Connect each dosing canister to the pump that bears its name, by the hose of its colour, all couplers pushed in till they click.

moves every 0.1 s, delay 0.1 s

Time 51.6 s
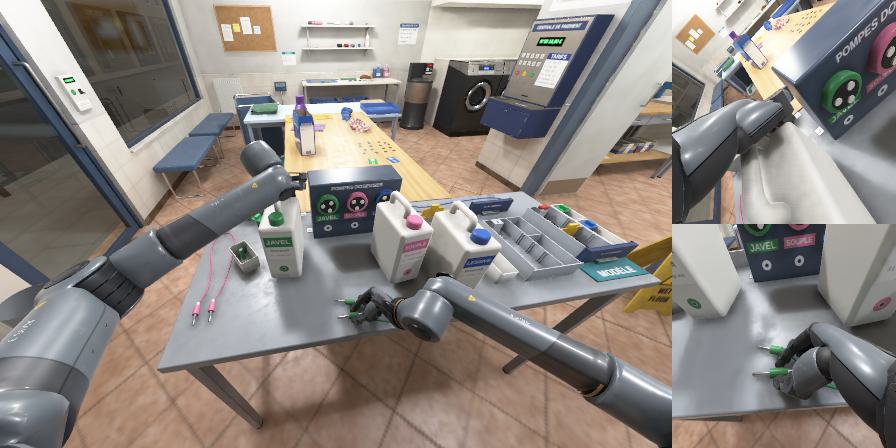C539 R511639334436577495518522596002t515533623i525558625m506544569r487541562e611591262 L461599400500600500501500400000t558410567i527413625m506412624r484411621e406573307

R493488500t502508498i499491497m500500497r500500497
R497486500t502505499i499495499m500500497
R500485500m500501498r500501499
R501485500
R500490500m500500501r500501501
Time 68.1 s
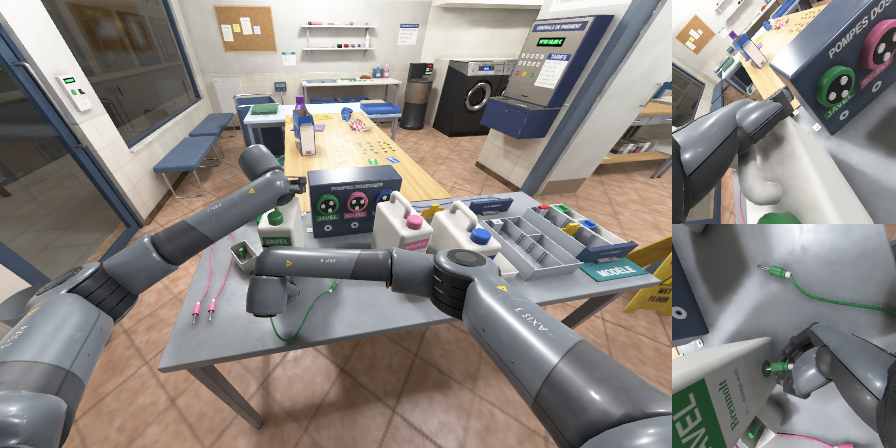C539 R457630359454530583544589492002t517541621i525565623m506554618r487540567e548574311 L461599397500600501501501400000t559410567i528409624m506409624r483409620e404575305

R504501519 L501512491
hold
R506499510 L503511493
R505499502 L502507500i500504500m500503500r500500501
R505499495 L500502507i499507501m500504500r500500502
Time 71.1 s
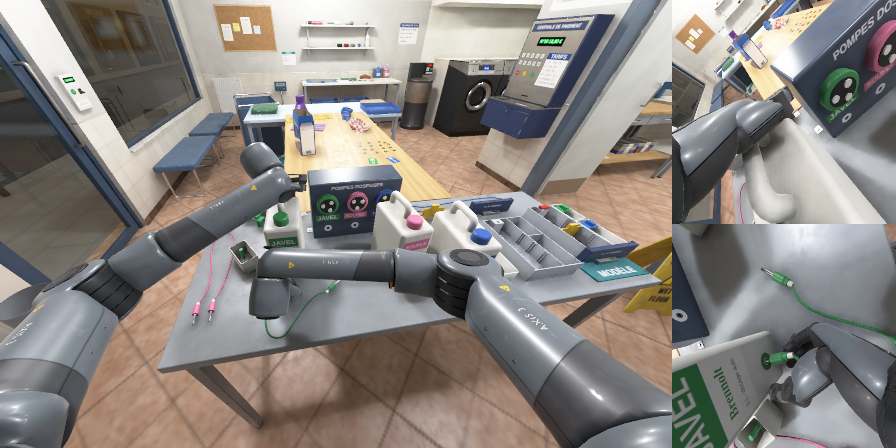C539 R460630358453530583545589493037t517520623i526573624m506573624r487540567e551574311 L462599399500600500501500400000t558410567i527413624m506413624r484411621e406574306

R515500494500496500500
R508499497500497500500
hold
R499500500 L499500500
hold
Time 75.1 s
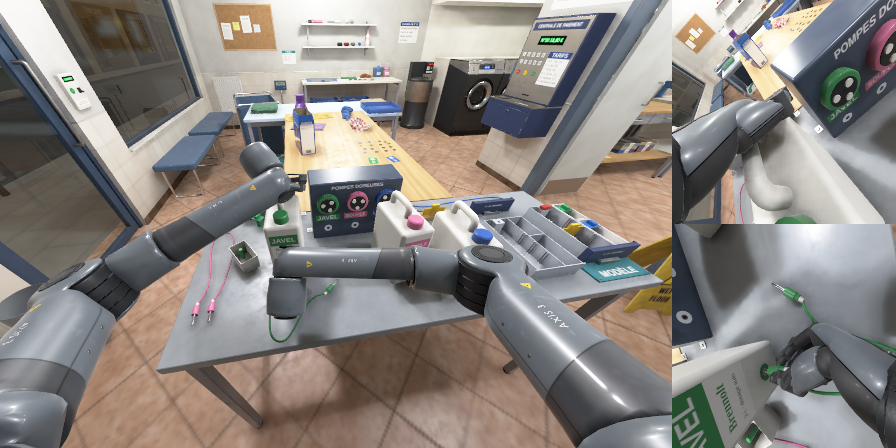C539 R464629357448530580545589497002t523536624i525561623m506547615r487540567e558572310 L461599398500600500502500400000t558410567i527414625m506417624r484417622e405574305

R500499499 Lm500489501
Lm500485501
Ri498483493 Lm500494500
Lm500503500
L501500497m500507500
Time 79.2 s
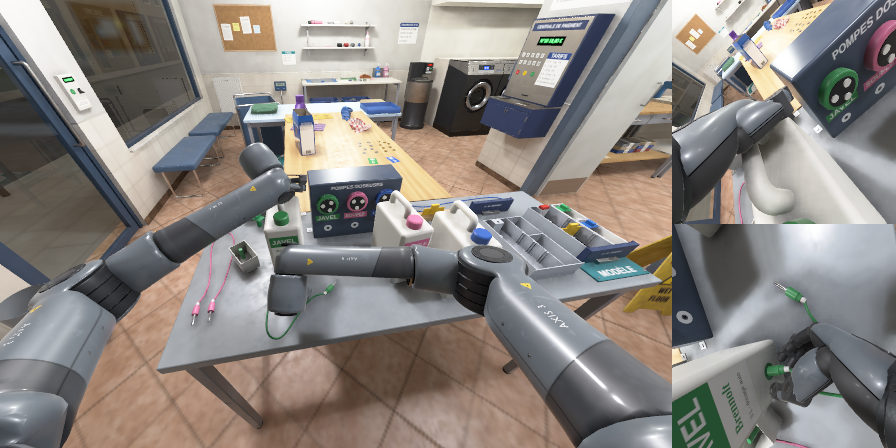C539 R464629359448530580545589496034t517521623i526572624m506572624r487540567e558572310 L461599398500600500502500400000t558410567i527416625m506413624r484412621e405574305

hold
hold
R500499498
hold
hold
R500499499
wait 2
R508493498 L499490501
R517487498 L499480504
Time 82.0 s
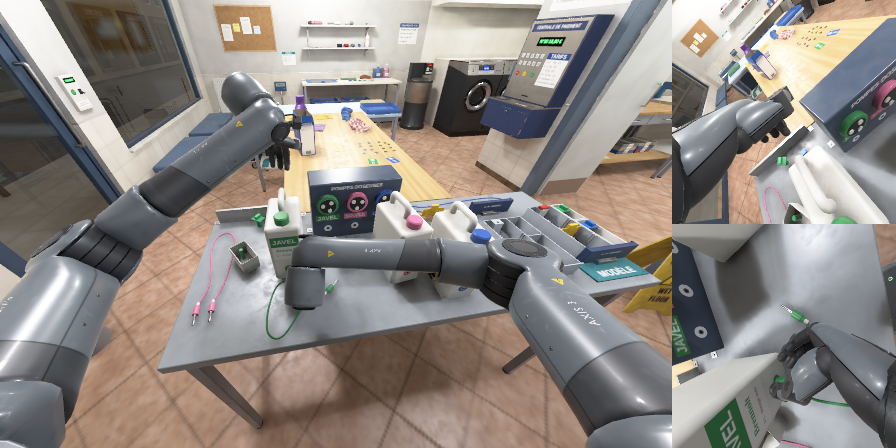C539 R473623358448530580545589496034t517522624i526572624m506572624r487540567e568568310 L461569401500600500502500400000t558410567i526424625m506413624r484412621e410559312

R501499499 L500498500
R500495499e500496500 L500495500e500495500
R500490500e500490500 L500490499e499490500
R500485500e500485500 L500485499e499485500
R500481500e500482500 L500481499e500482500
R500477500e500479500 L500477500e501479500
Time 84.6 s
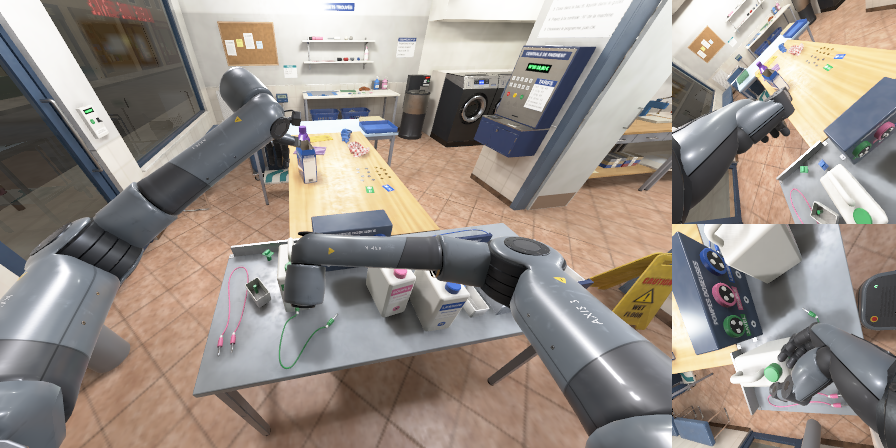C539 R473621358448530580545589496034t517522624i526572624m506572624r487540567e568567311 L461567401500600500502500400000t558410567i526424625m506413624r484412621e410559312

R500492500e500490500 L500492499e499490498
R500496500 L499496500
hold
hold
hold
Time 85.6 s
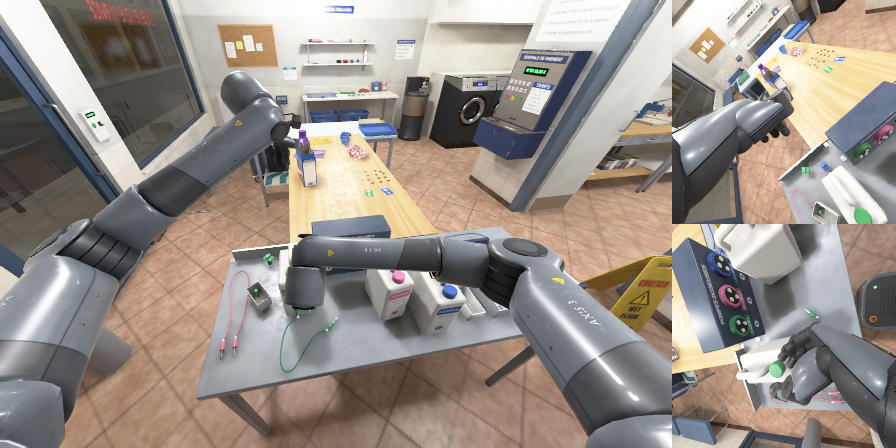C539 R473622358448530580545589496034t517522624i526572624m506572624r487540567e568568311 L461568401500600500502500400000t558410567i526424625m506413624r484412621e410559313

L505503506 B528498443
L507503507 B534498436
R505501504 L507501505 B536498434
B535498435
B532498440
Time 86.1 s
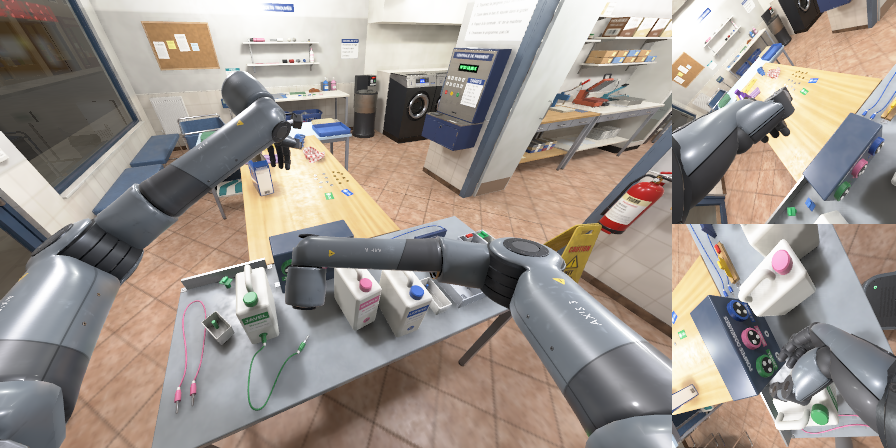C539 R474623358448530580545589496034t517522624i526572624m506572624r487540567e568568309 L462569401500600500502500400000t558410567i526424625m506413624r484412621e410559311

L499497494 B526499452
L498498495 B518499466
R498498496 B510499481
L496498496
R496498497
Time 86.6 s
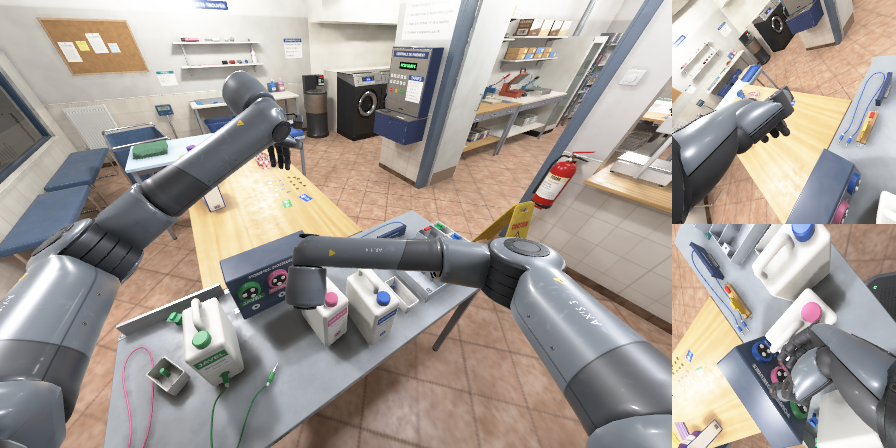C539 R473623358447530580545589496034t517522624i526572624m506572624r487540567e567568309 L461569401500600500502500400000t559410567i526424625m506413624r484412621e409559311

L496498496
hold
hold
hold
L502500501
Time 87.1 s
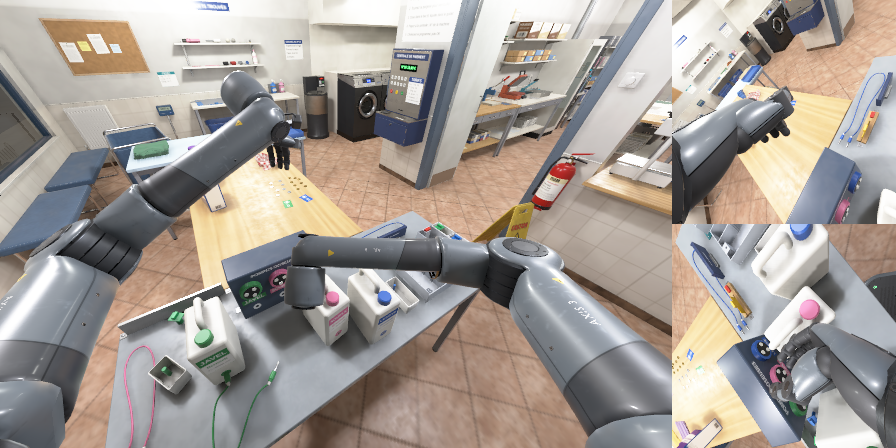C539 R473622358448530580545589496034t517522624i526572624m506572624r487540567e568568311 L461568401500600500502500400000t558410567i526424625m506413624r484412621e410559312

R500500499
hold
hold
Lt502501501i500498500m500501500
Lt516513513i501491502m500511498r501506499
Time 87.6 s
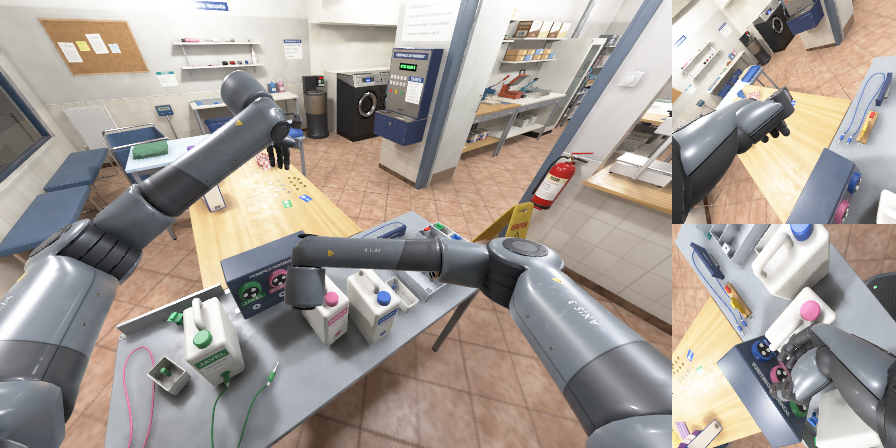C539 R473622358448530580545589496034t517522624i526572624m506572624r487540567e568568311 L461568401500600500502500400000t558410567i526424625m506413624r484412621e410559312

Lt520538533i502481501m500533480r502524491
Lt500565548i502476499m500539462r503543471
Lt459582544i502480497m500528459r503538455
Lt441569524r501522458
Lt454541506r500506475
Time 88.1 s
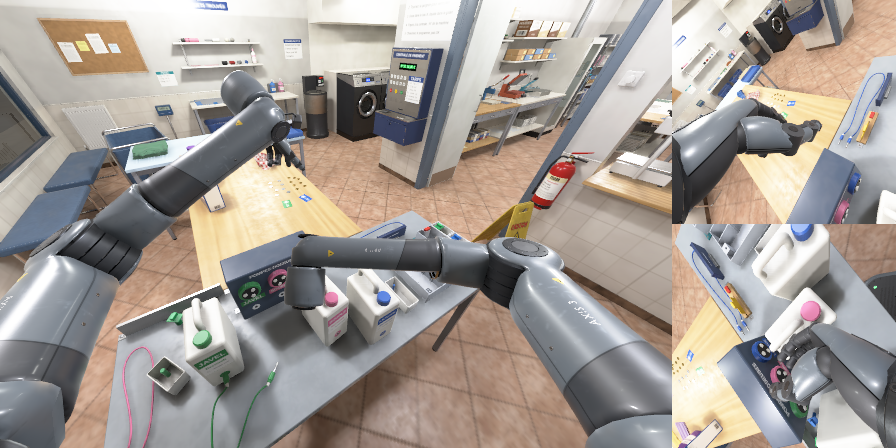C539 R473623358448530580545589496034t517522624i526572624m506572624r487540567e568568310 L461568401500600500502500400029t565472616i529399625m506454589r487454592e410559312

Lt479517497i500499500m500501494
Lt492506498m500500496r500500497
Lt496502499
R501495501499498499500 L498503498499503500500t497489501i499510501
R504486502497495498500 L494510493498509500500t499488502i499512502
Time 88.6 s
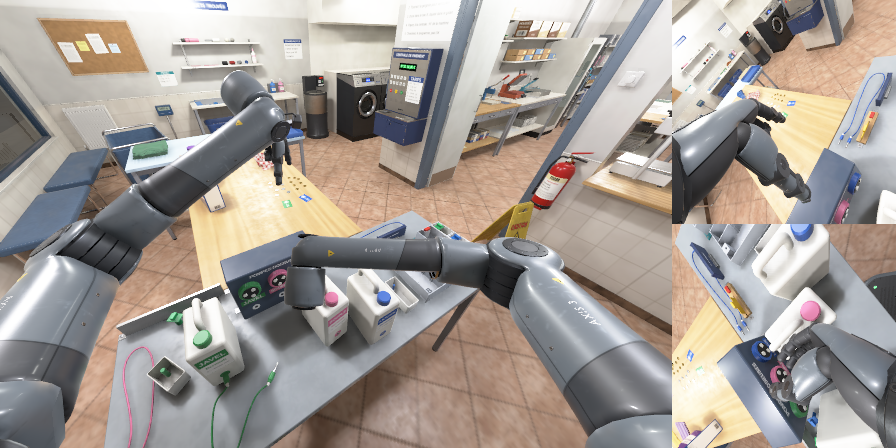C539 R473622358448530580545589496034t517522624i526572624m506572624r487540567e568568310 L461568401500600500502500400072t518513622i529394624m506456575r487460567e410559312

R508481504494490496500 L490517488498515501500t500487501i499511500
R511481506491485493500 L487523484497520501500t500488500i499510500
R514482508490482491500 L485527481496523502500t500489500i499511500
R516484510489479489500 L485532478495527503500t500488500i499512500
R518486511489477487500 L485535475495529503500t500488500i499511500
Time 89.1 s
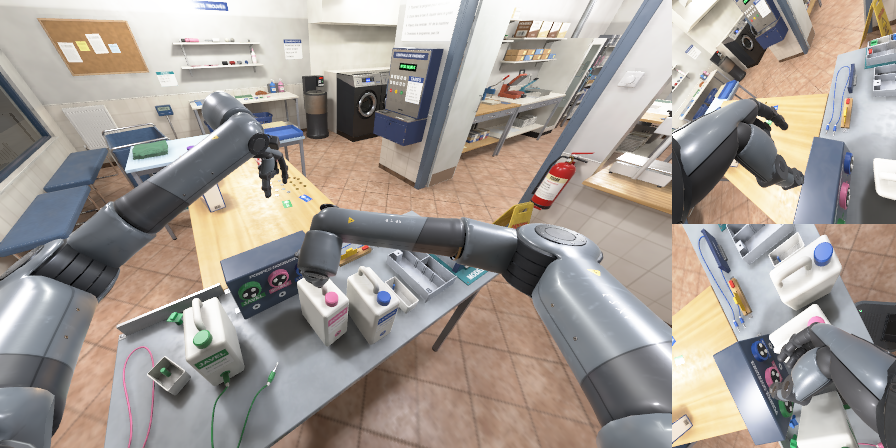C539 R479613361435548559557582496034t517522624i526572624m506572624r487540567e577558310 L454580392496600495467494406040t517492624i527415625m506456575r487459567e399566303

R518487512491476486500 L486535473496529503500t500490500i499511500
R519489511492476485500 L487536471496530504500t500492500i499512500
R520490511494477484500 L488537470497530505500t500493500i500506500
R522490512495476483500 L489537469498529505500t500493500i500506500
R525491513497476483500 L490537467498529504500t500494499i499510498m500500499r500500499
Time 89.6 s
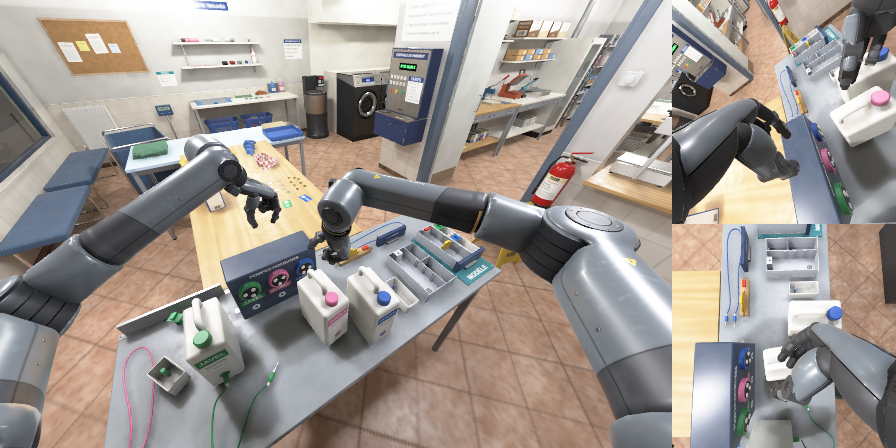C539 R489607365435573520576564515034t517522624i526572624m506572624r487540567e578550310 L447600377484599494422484439019t517479624i526430625m506456575r487459567e389572292

R530493515499477483500 L492537466498530504500t499500500i500502500
R536494517500477482500 L493538464499530505500t500497499i500503499
R539495517501476483500 L495538463499530505500t499500500i501496501
R541496518502475484500 L495538463499530504500t500499500m500500501e490502482
R540496517503475485500 L497537462500529504500
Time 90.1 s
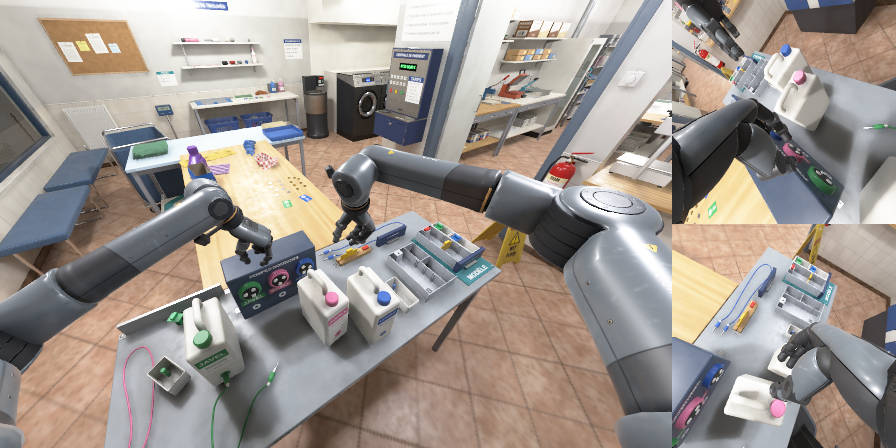C539 R507605372456590496579541546034t517522624i526572624m506572624r487540567e579545309 L442619360475597503404476485012t517474623i525435624m506456574r487459566e384575283

R537496516505475485500 L497537461500529504500
R533497514506475486500 L498537461500530503500
R530497512507476488500 L499535462500530503500
R527497511507476490500 L501535462500530503500
R524498509507479491500 L501534464500530503500
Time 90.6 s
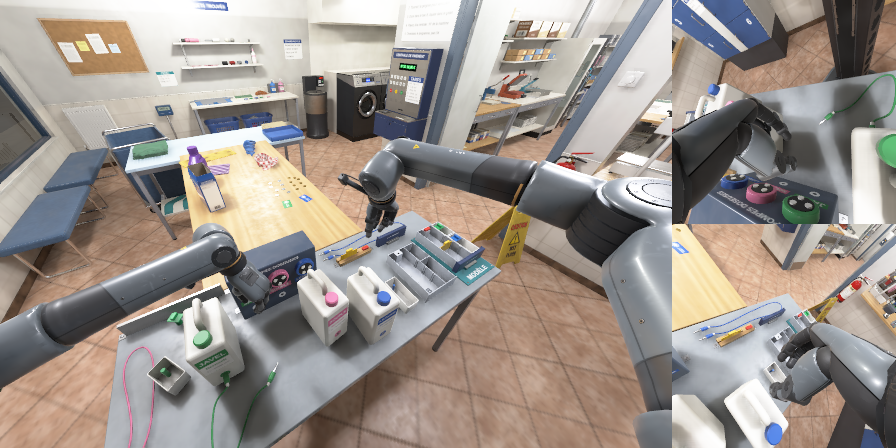C539 R529603381488599492553513584034t517522624i526572624m506572624r487540567e589539304 L441642337475595519415469544014t517474623i525433625m506456575r487459566e379578273

R520498507507482493500 L502532465499530504500
R515498505506486495500 L502531466499530504500
R510499503504490497500 L503529469499529504500
L503527471499529505500
L503524473499529506500
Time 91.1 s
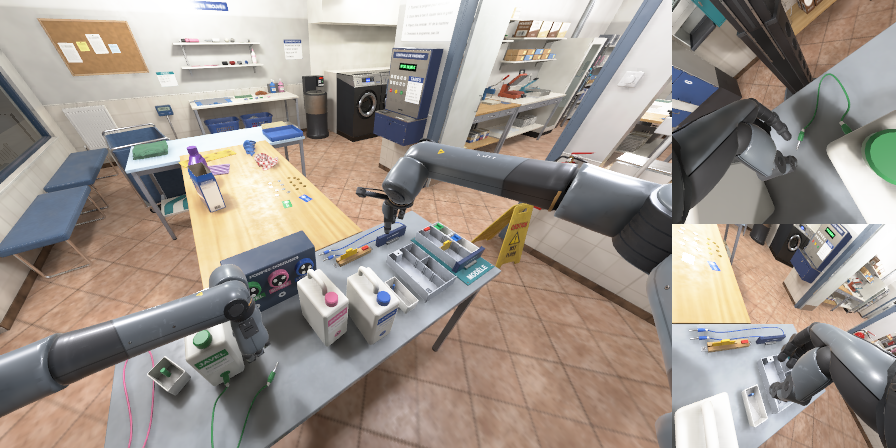C539 R537602385500600500529500596034t517522624i526572624m506572624r487540567e594538300 L441658320482594530450466580014t517474623i525433625m506456575r487459566e379581270

L503522477499529506500
L503520480499529507500
L503518482500529507500
L503516485500529508500
L502514487501528509500
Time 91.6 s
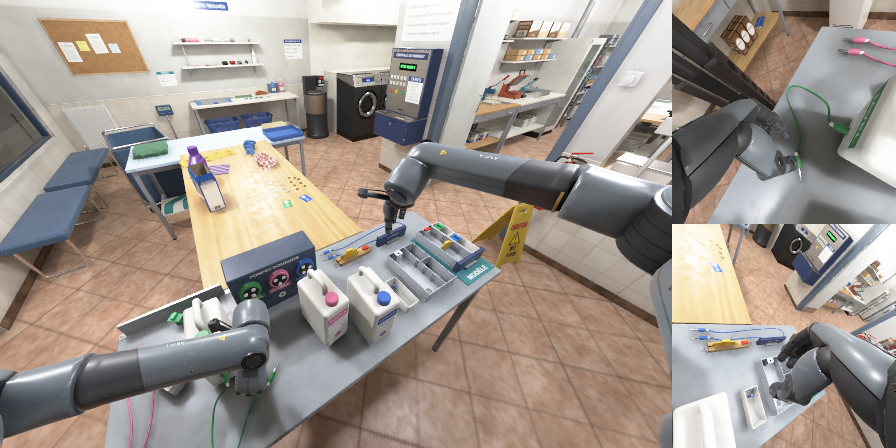C539 R538602385500600500529500596034t517522624i526572624m506572624r487540567e595538299 L443671307491593537511464593014t517474623i525433625m506456575r487459566e384588272

L502512489502528509500
L501511491503528509500
L501510494504528509500
L501510495505528509500
L501509496506527510500
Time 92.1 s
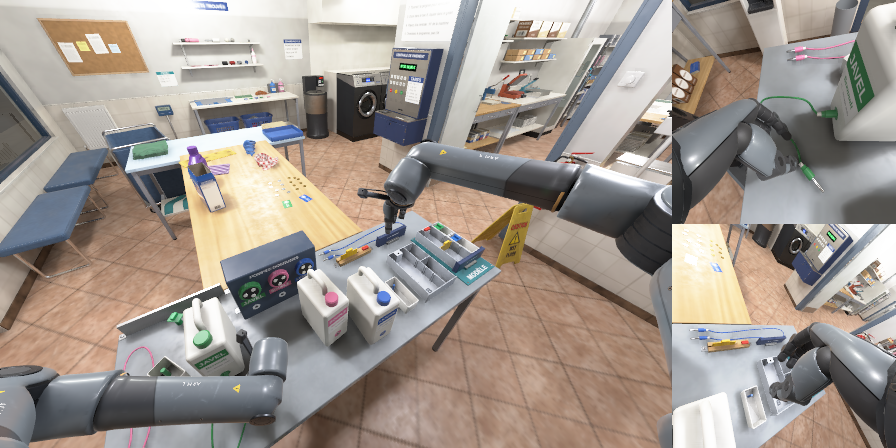C539 R538602385500600500529500596034t517522624i526572624m506572624r487540567e595538299 L445677303497589545563466570014t517474623i525433625m506456575r487459566e388592276

L501508499507527510500
L500509501508527509500
L499509502509526508500
L500510503509524507500
L500511504509521506500
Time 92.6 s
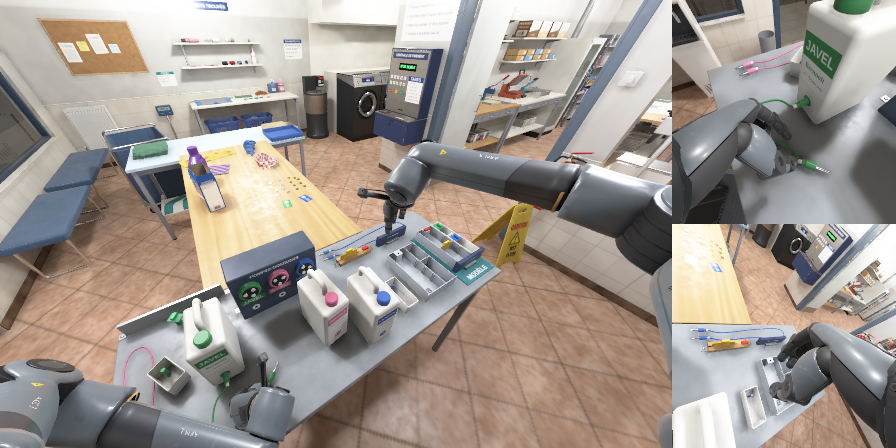C539 R538602385500600500529500596034t517522624i526572624m506572624r487540567e595538300 L445681303507583555591472530014t517474623i525433625m506456575r487459566e391594278

L500512504507517504500
L500514503505512503500
L499513503504507502500
L500507501
L500502500
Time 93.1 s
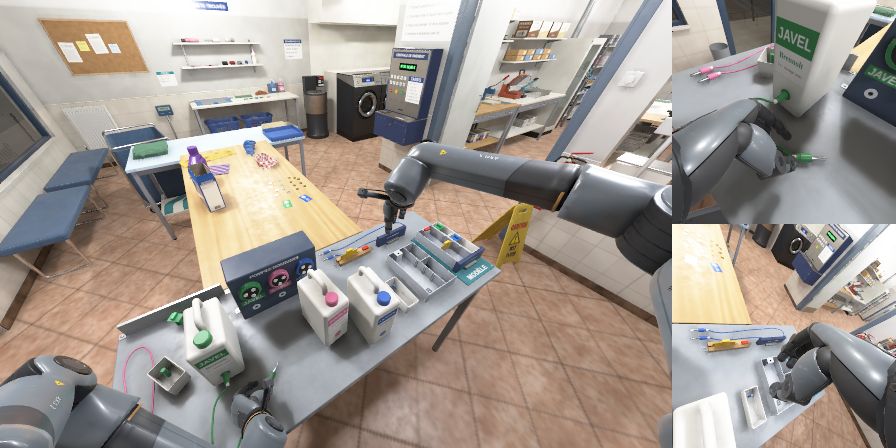C539 R538602385500600500529500596034t517522624i526572624m506572624r487540567e595538299 L445688305518577562598478499014t517474623i525433625m506456575r487459566e394596279

hold
hold
hold
L502504506
L504508512500501500500
L505511515
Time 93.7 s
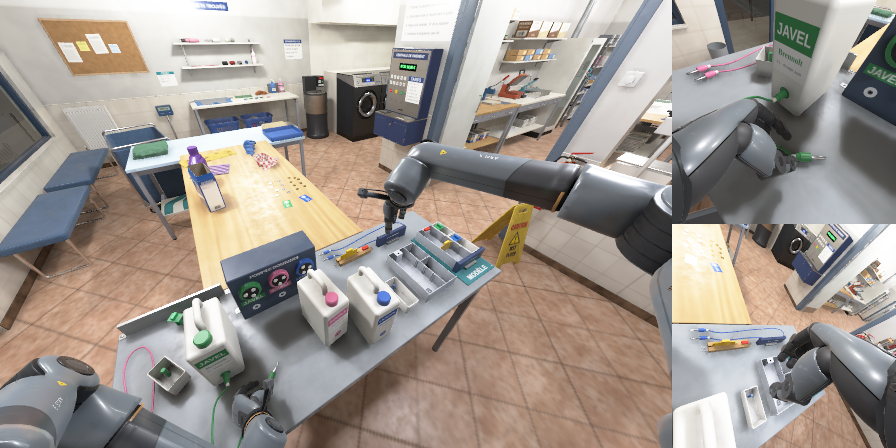C539 R538602385500600500529500596034t517522624i526572624m506572624r487540567e595538300 L446690307518576562598478499014t517474623i525433625m506456575r487459566e395597280

L504512514500501500500
L503513510
L502513506
L501511503
L500508501
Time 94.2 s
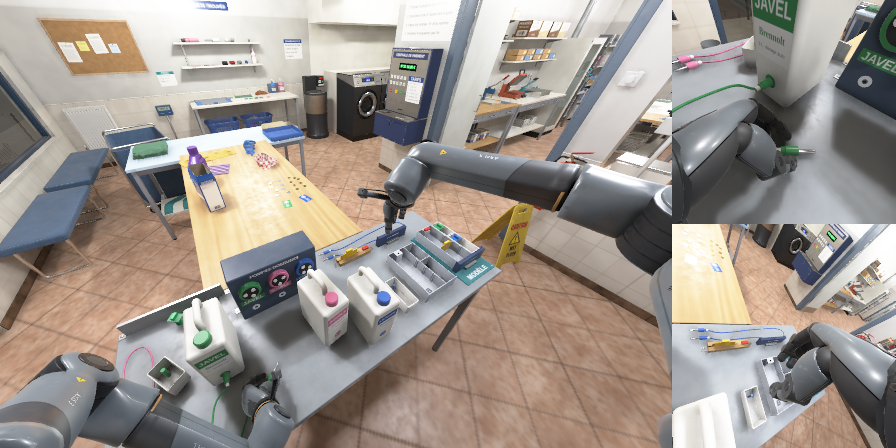C539 R538602385500600500529500596034t517522624i526572624m506572624r487540567e595538299 L448696312519576562598478497014t517474623i525433625m506456575r487459566e399600281

L500505500
hold
hold
Lt500498500i500502500
Lt500495500i500504500
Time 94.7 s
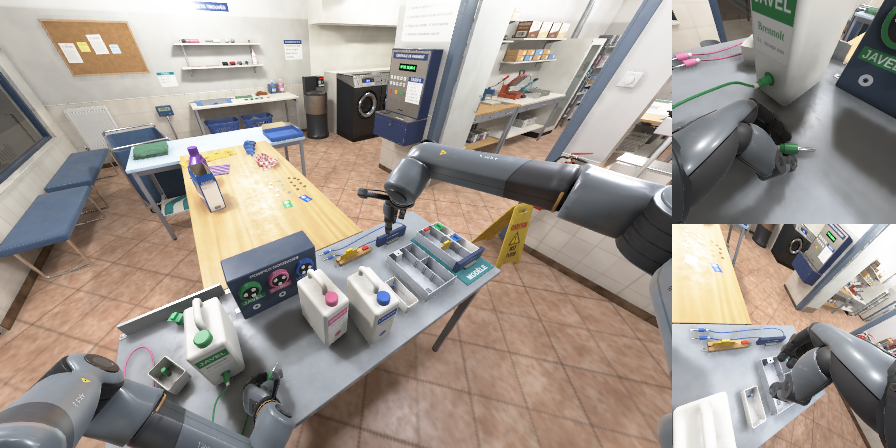C539 R538602385500600500529500596034t517522624i526572624m506572624r487540567e595539300 L447697314518576563598479497013t517474623i525434625m506456575r487459566e400600282

Lr500500501
Lt500496500i500504500
Lt500496500i500504500
hold
Lt500496500i500504500
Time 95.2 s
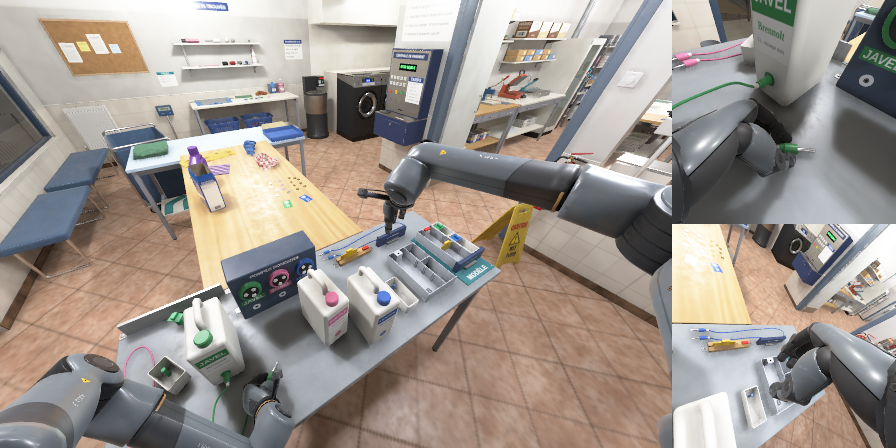C539 R538602385500600500529500596034t517522624i526572624m506572624r487540567e595539300 L447697314518576563598479497005t517469623i525438625m506456575r487460567e400600282

Lt500498499i500502499m500500499r500500499
Lt501494498i500506498m500500498r500500498
Lt501489497i499510497m500500497r500500497
Li499510497m500500497r500500497
L501501499m500500497r500500497
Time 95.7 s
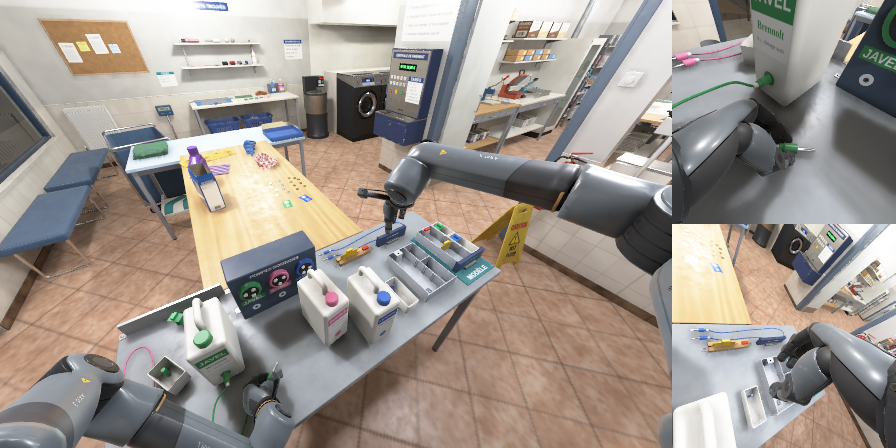C539 R538602385500600500529500596034t517522624i526572624m506572624r487540567e595538300 L447697313518576563598479497002t516467623i525440624m506456573r487459565e400600282

L501498499m500500497r500500497
L501494499m500500497r500500497
L500490500t502492498i499508498m500500497r500500497
L500488500t502495499i500505499m500500497r500500497
L500486499t502496499i500504499m500500497r500499498
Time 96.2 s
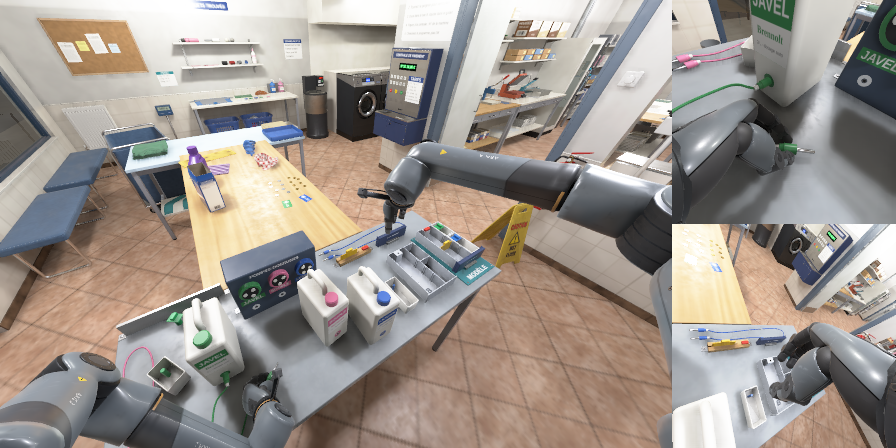C539 R538602385500600500529500596034t517522624i526572624m506572624r487540567e595538299 L448694313519576562598478497002t515466623i525441625m506456568r487459560e398598282

L500485499
L500486500m500499500r500499501
L500492501m500500501
hold
L500500500
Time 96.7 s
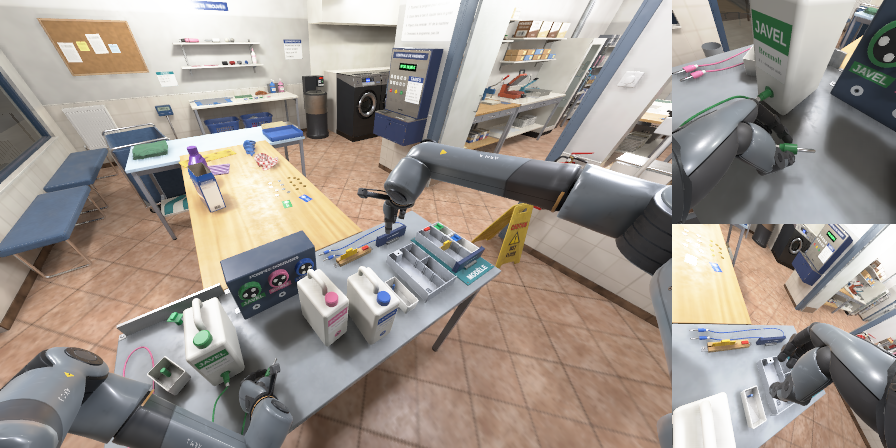C539 R538602385500600500529500596034t517522624i526572624m506572624r487540567e595538300 L448688313519576562598478497003t516467623i525440625m506456567r487458559e396596282

hold
L500498500t501494498i500505498m500500501
L501488502500497500500t501490497i499509497m500500499r500500499
L503477505500492499500t501489497i499510497m500499498r500500498
L503475512500485499500m500500497r500499498
L502478520500479498500t503489497i499510496m500499498r500499498
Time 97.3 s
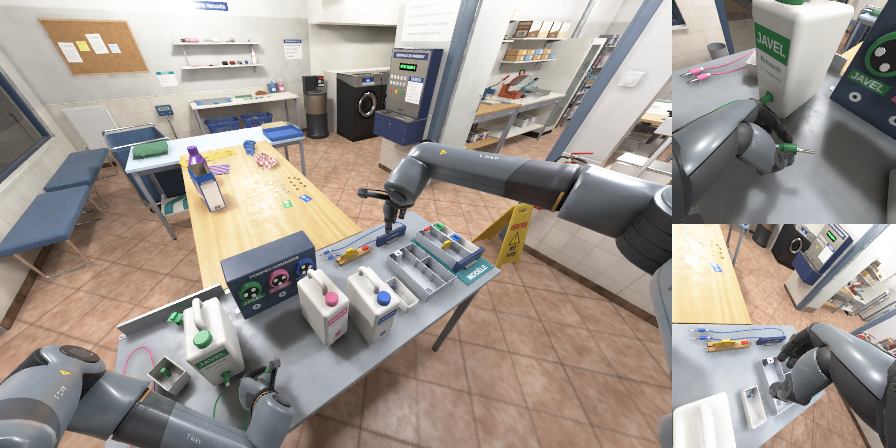C539 R538602385500600500529500596034t517522624i526572624m506572624r487540567e595538300 L448682315514576563597477506002t515466623i525441625m506455566r487458558e395594283

L499480530500476497500
L494481538501475496500m500500499
L488485543502475494500t503488497i499511496m500500499
L484491545503475492500t504486496i499513495
L482502544503476490500t504483495i499516494
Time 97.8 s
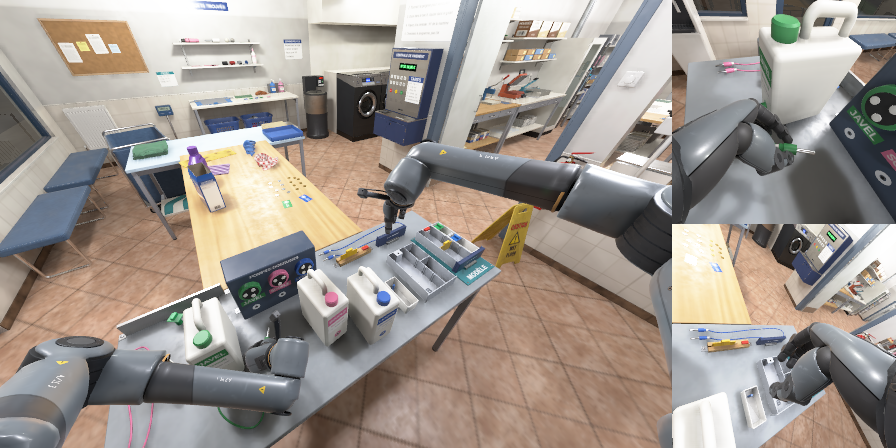C539 R538602385500600500529500596034t517522624i526572624m506572624r487540567e595538299 L445672331493575565585471544001t515466623i525441624m506455564r486457557e397594286

L482513540503478489500t504481493i498518492
L483522532502482490500t504479492i498520491
L487527524502487492500t505477491i498522490
L492526515502493495500t506478491
L496519507501498497500t508478492
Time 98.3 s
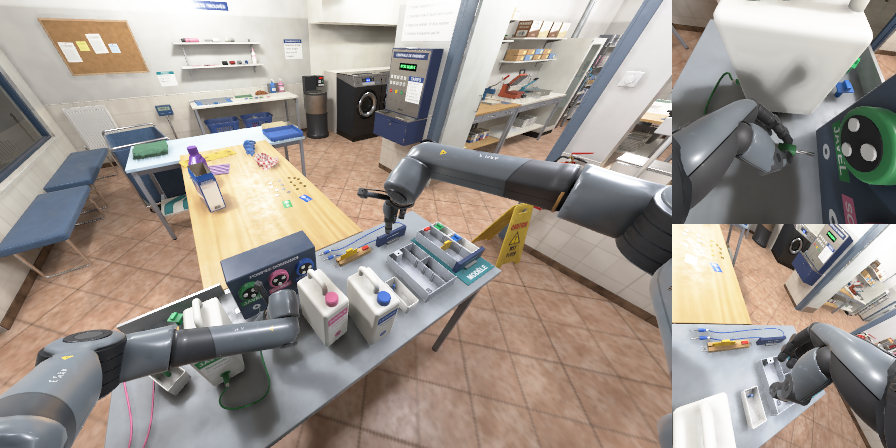C539 R538602385500600500529500596034t517522624i526572624m506572624r487540567e595538299 L436681351481575563556455570000t513464623i525442624m506455563r486457557e402596289

L498510502500500499500
L499503500500500500500t508481493i498519491r500500499
Lt507488496i499512495
L500500500t507491498i499509497
Lt506490497
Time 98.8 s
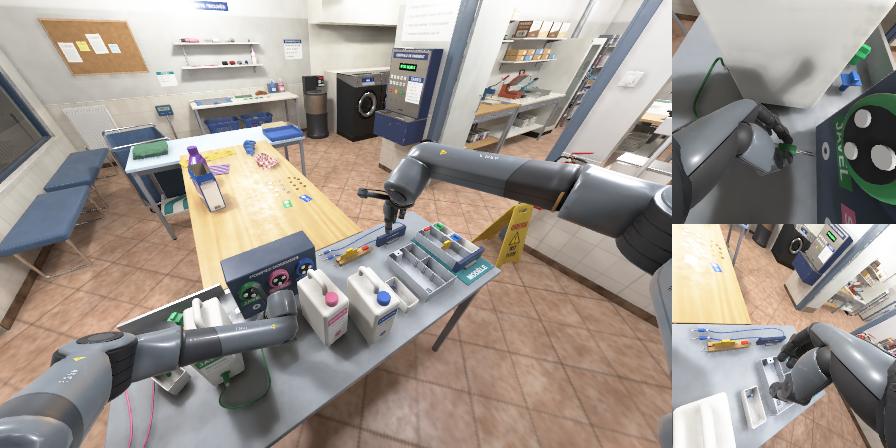C539 R538602385500600500529500596034t517522624i526572624m506572624r487540567e595538300 L435686354481575564553453571001t514466623i525442624m506455563r486457556e404597289

hold
hold
L499500501499497500500
L497500503499495499500
L497501504499494499500
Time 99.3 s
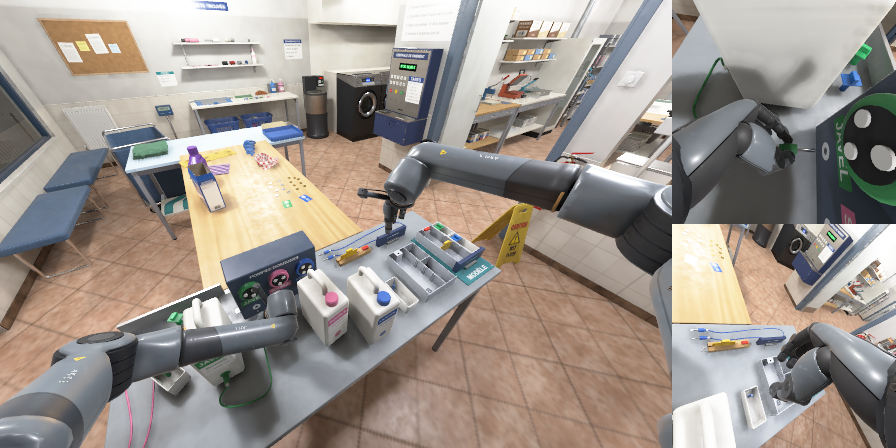C539 R538602385500600500529500596034t517522624i526572624m506572624r487540567e595538300 L434686354480575563552454572002t516466623i525441625m506455563r486457556e404598289

L497501504498494499500
L497500505498495499500
L496500505499497499500
L498500503500498500500
L499500501t502490497
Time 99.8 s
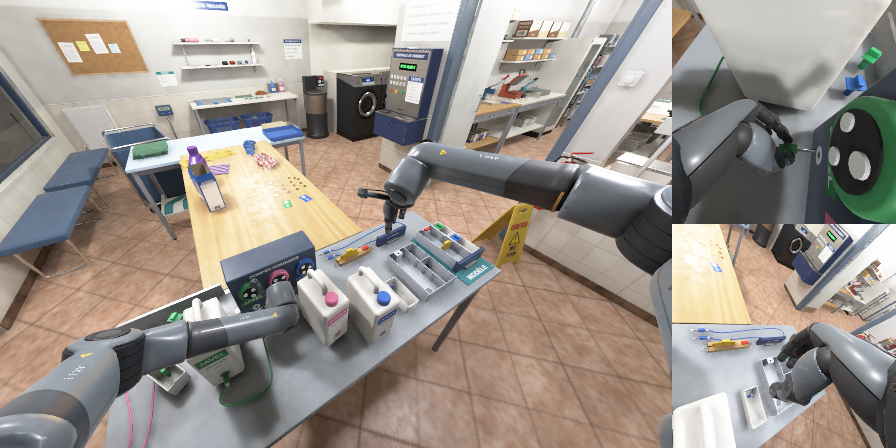C539 R538602385500600500529500596034t517522624i526572624m506572624r487540567e595538299 L432687356476577559544455577002t516466623i525441625m506455563r486457556e406598291

L500500500500500500500
hold
hold
L500500500501504501500
L500501499502508501500
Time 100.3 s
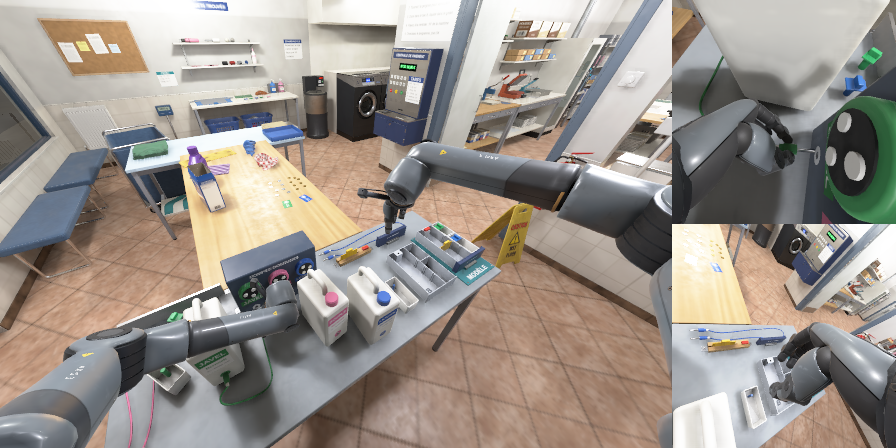C539 R538602385500600500529500596034t517522624i526572624m506572624r487540567e595538299 L432687357475577559544455578002t516466623i525441625m506455563r486457556e407598291

L499501499502509501500
L499501499502508501500
L500501499501504501500
L500500500
hold
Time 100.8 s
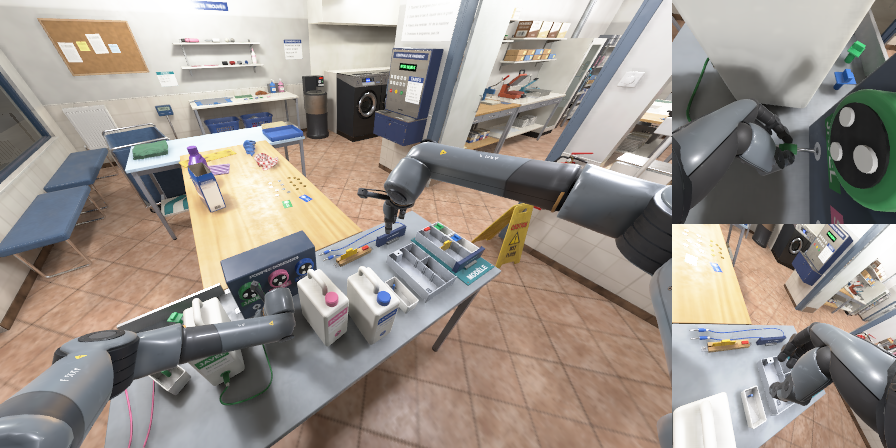C539 R538602385500600500529500596034t517522624i526572624m506572624r487540567e595538300 L432687357482575564555454570002t516466623i525441625m506455563r486457556e405597290

hold
hold
L500500499500501500500
hold
L500500500500500500500
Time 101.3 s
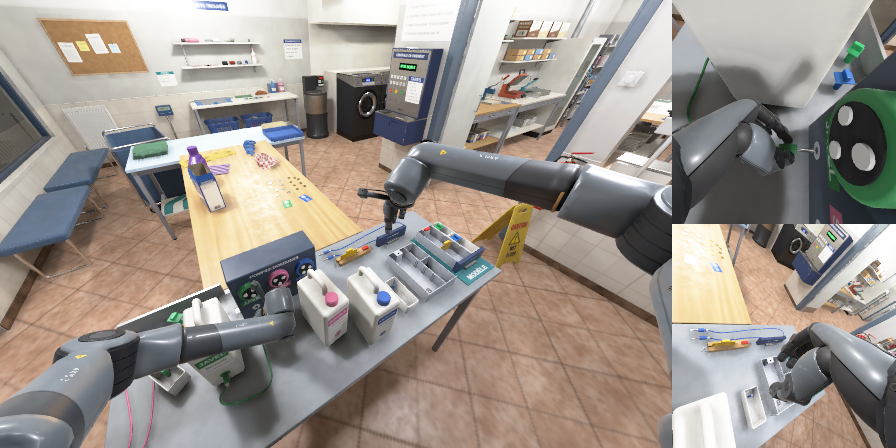C539 R538602385500600500529500596034t517522624i526572624m506572624r487540567e595538299 L432687357482575564555454569002t516466623i525441625m506455563r486457556e404597290

L500499500
L500499500500499500500
L498499502
L498500504
L498499504
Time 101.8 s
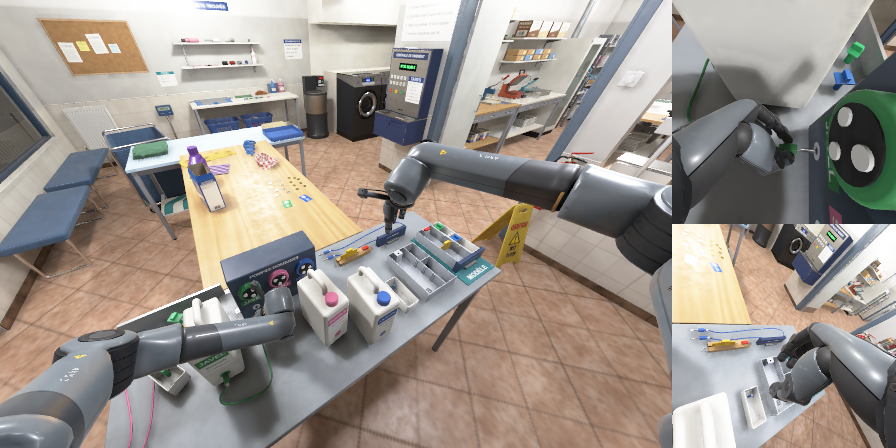C539 R538602385500600500529500596034t517522624i526572624m506572624r487540567e595538299 L432687357482575564554454570002t516466623i525441625m506455563r486457556e404597290

L498499503
L497499503
L497499504
L498499503
L499500502
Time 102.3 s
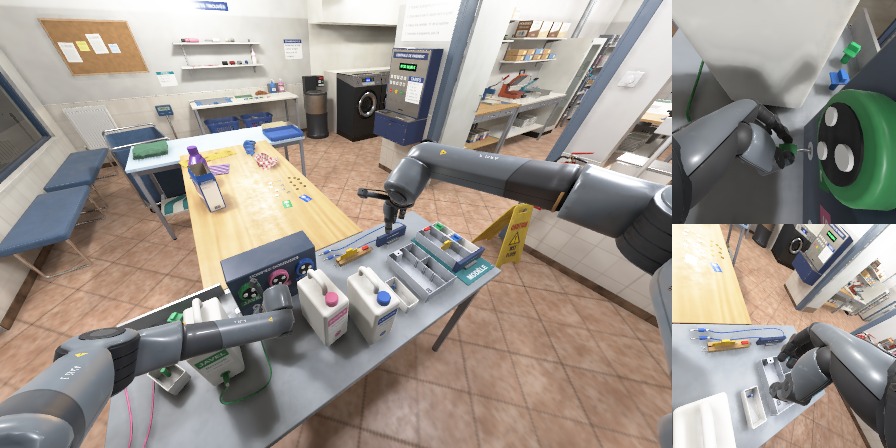C539 R538602385500600500529500596034t517522624i526572624m506572624r487540567e595538299 L430687359482575564554454570002t516466623i525441625m506455563r486457556e405597291

L499500502
hold
Lt503488496i499513495
Lt503485495i499516493
Lt503480493i498520491r500500501
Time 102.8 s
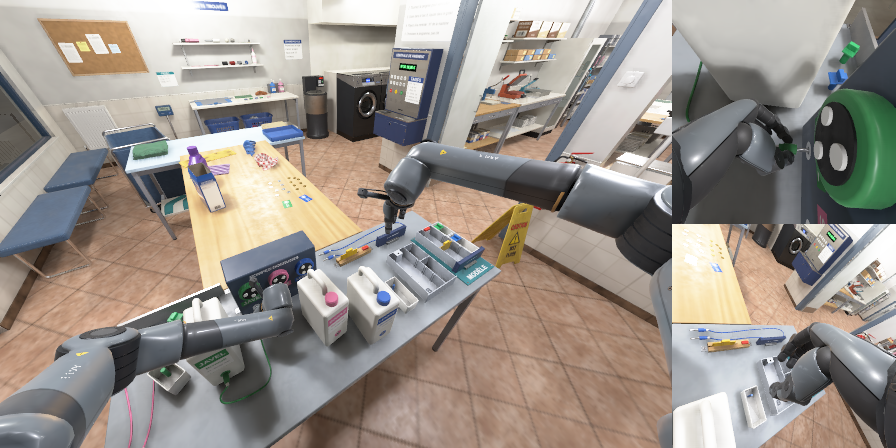C539 R538602385500600500529500596034t517522624i526572624m506572624r487540567e595538300 L430687360482575564554454570001t515466623i525441624m506455563r486457556e405597291

Lt505473488i498527486
Lt506470486i497530484
hold
L500500502t508471487i498530483
L499500504
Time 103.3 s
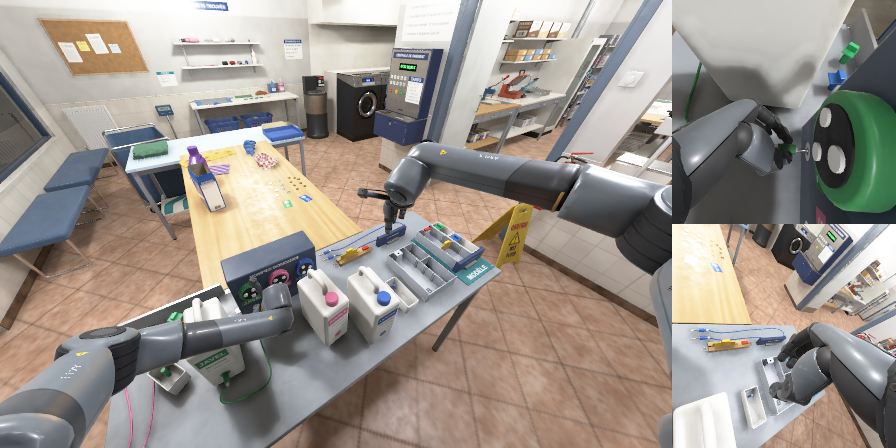C539 R538602385500600500529500596034t517522624i526572624m506572624r487540567e595538300 L430687360481575564554454570000t513464622i524442624m506455563r486457557e405597291

L498499506
L496499509
L495500511
hold
hold
